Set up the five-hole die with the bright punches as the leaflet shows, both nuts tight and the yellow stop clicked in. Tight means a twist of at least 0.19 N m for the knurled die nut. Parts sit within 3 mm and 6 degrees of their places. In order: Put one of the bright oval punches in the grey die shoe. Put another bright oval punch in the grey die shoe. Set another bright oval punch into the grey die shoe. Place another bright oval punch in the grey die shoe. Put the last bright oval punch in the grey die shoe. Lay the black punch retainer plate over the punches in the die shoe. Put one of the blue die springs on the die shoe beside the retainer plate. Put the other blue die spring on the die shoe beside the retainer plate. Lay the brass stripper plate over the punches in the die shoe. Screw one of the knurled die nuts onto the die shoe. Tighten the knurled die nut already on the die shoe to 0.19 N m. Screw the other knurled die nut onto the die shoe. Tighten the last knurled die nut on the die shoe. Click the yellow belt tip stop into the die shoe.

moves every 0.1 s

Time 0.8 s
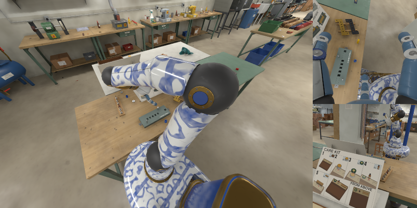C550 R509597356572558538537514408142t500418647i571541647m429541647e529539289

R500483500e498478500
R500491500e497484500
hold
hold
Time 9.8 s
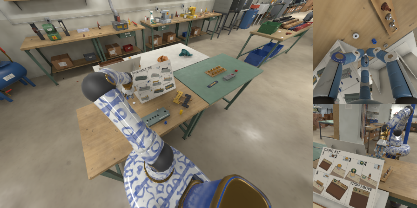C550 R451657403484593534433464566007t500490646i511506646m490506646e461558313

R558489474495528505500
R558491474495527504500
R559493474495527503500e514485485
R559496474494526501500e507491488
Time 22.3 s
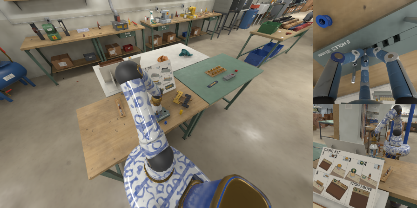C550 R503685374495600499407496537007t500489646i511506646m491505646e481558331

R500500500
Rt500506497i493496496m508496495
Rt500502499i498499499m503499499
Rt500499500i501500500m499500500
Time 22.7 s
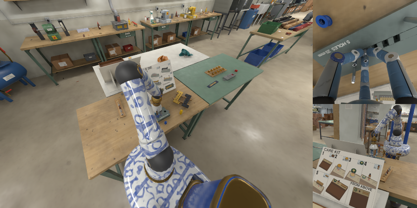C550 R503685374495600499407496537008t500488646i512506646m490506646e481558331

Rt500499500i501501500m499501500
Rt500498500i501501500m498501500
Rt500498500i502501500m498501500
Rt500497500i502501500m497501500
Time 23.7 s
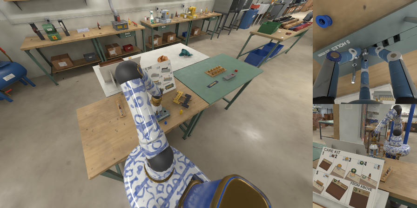C550 R503685374495600499407496537019t500482646i515509646m485509646e481558331

R500489500t500498500i502501500m498501500
R499478500501501500500
R492469502504504500500m498501500e496482474
R484467505509509500500e494480465
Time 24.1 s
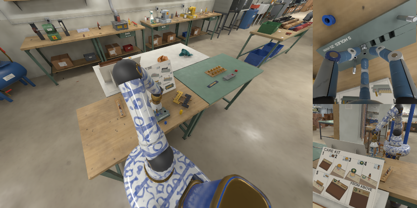C550 R502677374495600502408495539023t500481646i517509646m483509646e480554325

R467470510514516502500e493479460
R454476515518522505500e492483462
R446482518516527509500e490490471
R444487519512530512500
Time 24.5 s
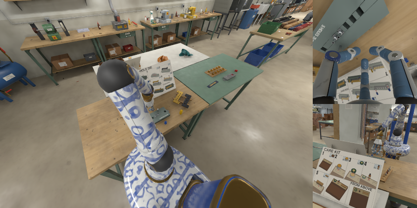C550 R484666380493597525424479561023t500480646i517510646m482510646e477547310

R443491521506531514500
R443493521500532515500
R443496522496532516500
R443498522495532516500
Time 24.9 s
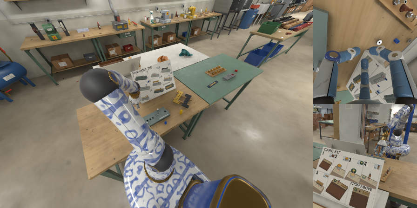C550 R461663389487594531465466587023t500480646i517510646m482510646e465552307

R442500522494532515500e462530502
R441502522492532513500e460537504
R439505523487530508500e460548514
R441509524482527502500
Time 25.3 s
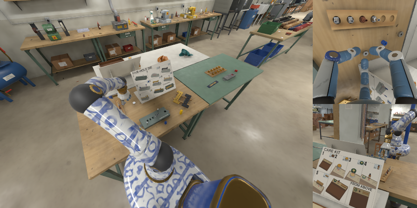C550 R436664398485596526513476596023t500480646i517510646m482510646e448568309

R447516522480523496500
R457521518481518492500
R474524511486511493500
R490523505492505496500
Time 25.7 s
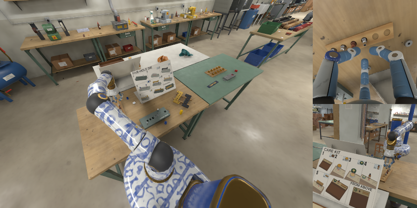C550 R419671404499600503537497593023t500480646i517510646m482510646e443593326

R499515501497502499500
hold
hold
hold
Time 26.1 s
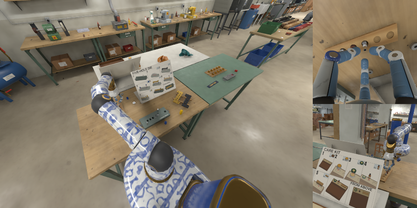C550 R418675404501600500539499592023t500480646i517510646m482510646e443596329

R501507500
R501514500
R500518500
R500518500500500501500
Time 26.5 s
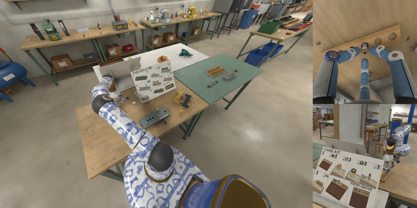C550 R418680404500600500539500592023t500480646i517510646m482510646e443598329

R500516501
R501514500
R500509500
hold
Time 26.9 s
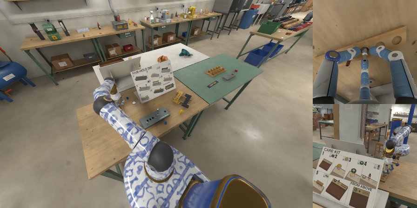C550 R418686404500600500539500592023t500480646i517510646m482510646e443601330

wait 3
Rt500502500i498499500m502499500
Rt500504500i496498500m504498500
Rt500504500
Rt500504500i496498500m504498500
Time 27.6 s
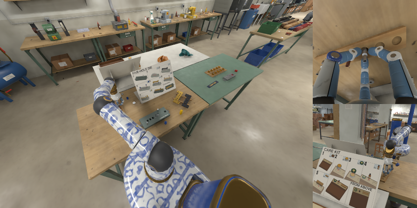C550 R418686404499600500539500592017t500484646i514508646m485508647e443601330

Rt500504500i496498500m504498500
Rt500504500i496498500m504498500
Rt500504500i496498500m504498500
Rt500499500i499500500m505498500
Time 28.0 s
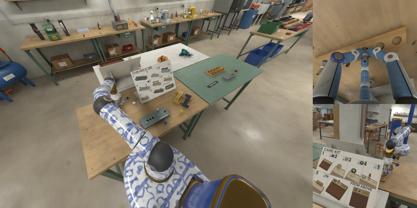C550 R418686404499600500539500592009t500488647i511507647m489506647e443601330

Rt500502499i496498498m503498498
Rt500506497i492495495m507496495
Rt500508496i490494494m508495494
Rt500506497i493495496m507497496
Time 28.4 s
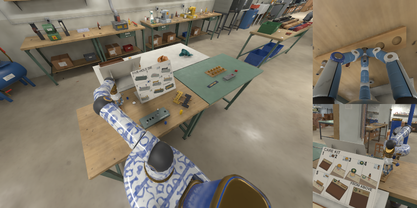C550 R418686404499600500539500592007t500488646i510506646m490505646e443601330

hold
Ri492495496
Rm507496496
Rt500506497
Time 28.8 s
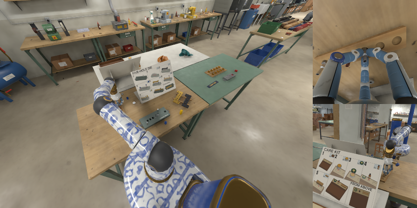C550 R418686404499600500539500592007t500488646i511506646m490506646e443601330

Ri492495495
R501498500e498502498
R501489499501499501500i491494495
R503479498504496503500t500507497m508495496
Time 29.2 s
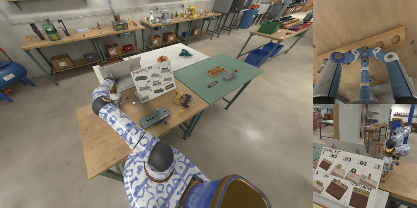C550 R419683404498600502538499593007t500488646i510506646m490506646e442600329

R515471493511491506500
R529470487517485508500i491494495
R543473480520479507500t500508496i490494494m509495495
R551478476520474502500i490493494e527434467
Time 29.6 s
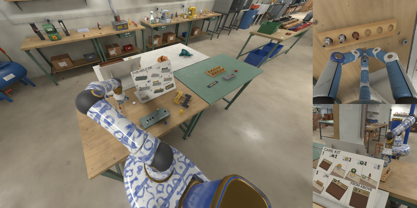C550 R428673401486597520520483596007t500488646i510506646m490505646e444577315

R555484474516470495500e533445477
R554488475512469490500e535457487
R552492477508468487500e535465493
R552494478506468485500e534471495
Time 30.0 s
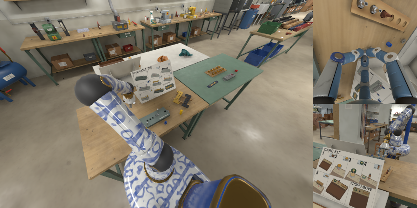C550 R453667390483593532470464588007t500488646i510506646m490505646e459557308

R551495478505467485500e534475496
R551497478504467485500
R551499478500468484500
R552501479495469484500
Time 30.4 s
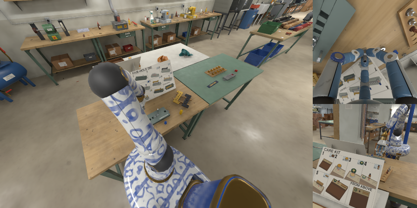C550 R474666380489595529427472563007t500488646i510506646m490505646e474547307

R552505479488470485500
R552509480484472486500
R546517483483477490500e496514527
R536524487484483493500
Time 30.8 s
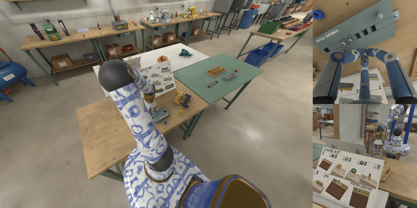C550 R492669373497599510407493537007t500488646i510506646m490505646e477548313

R521526493489490496500
R508522497
R502513499
R501505500
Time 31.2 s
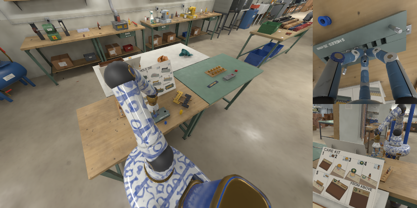C550 R497679370500600500404500529007t500488646i510506646m490505646e476554322

hold
hold
R499504499
R499509499
R499511500
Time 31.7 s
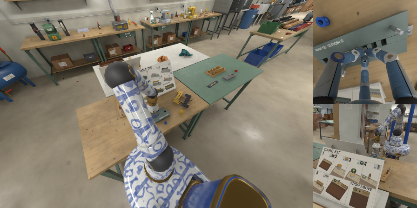C550 R497681370500600500404500529007t500488646i510506646m490505646e476555324

R499509500
R500508500
R501507500
R500505500
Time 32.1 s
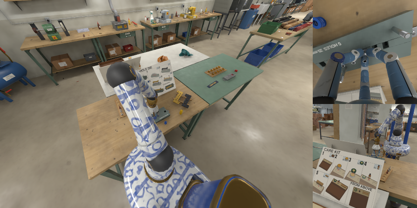C550 R497684370500600500404500529007t500488646i510506646m490505646e476557326

hold
hold
hold
Rt500504498i495496497m505498497
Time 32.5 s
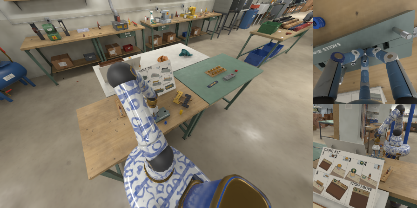C550 R497685370500600500404500529007t500488646i510506646m490505646e476557326

Rt500499500i499500500m501500500
Ri501500500m499500500
Rt500499500i501501500m499501500
Rt500498500i502501500m498501500
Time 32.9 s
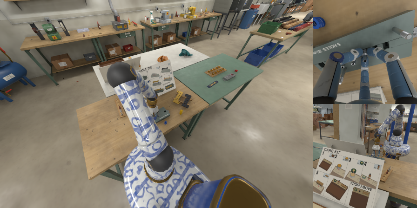C550 R497685370500600500404500529011t500486646i512507647m489506646e476557326

Rt500497500i502501500m498502500
Ri503502500m497502500
Rt500498500m497502500
Rt500498500
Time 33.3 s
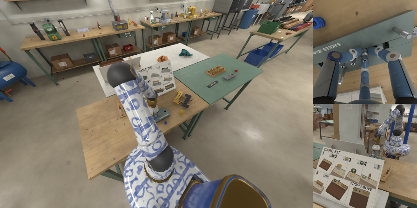C550 R497685370500600500404500529018t500483646i515509647m485508646e476557326

hold
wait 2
R500489500t500498500i502501500m498501500
R499478500501500500500
R491469501506496501500m498501500
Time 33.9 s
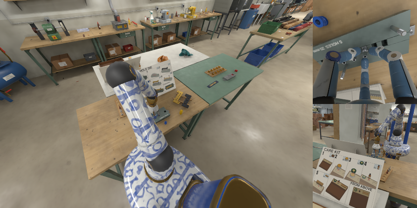C550 R497680370500600501404499529022t500481646i516509647m484509646e476554323

R480468502511491501500
R463472503516483502500e511476460
R449479505518476502500e512481466
R441486507516471501500e508488478
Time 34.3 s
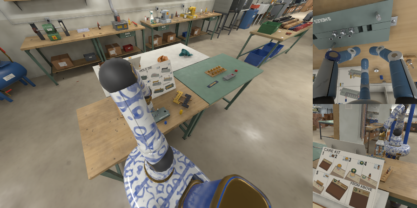C550 R483669372494598520400493506023t500480646i517510647m483510646e481545308

R439490508512468500500e501496490
R437494509509467498500
R437497509506466497500
R436501509499467494500
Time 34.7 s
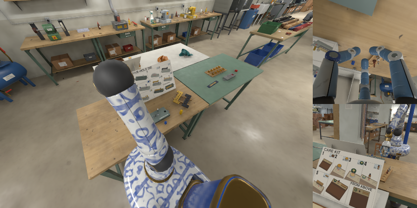C550 R457666376485595529409498460023t500480646i517510647m483510646e478545306

R437505510492470491500
R443511510486476488500
R455516509483482487500e454544523
R473519505487489490500e466538520
